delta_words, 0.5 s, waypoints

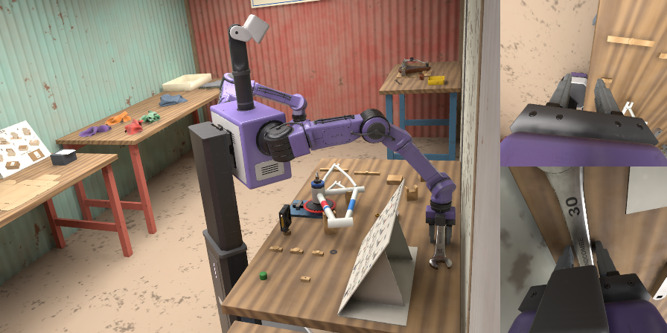R 562 921 1475, 0 100 -1, -93 0 38, 44. L 160 762 2230, 0 100 0, 89 0 -45, 44. Base. Camera 933, -5 35 93, 99 13 0

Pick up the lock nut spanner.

R up 19 tipaway 0 close 23 L right 0
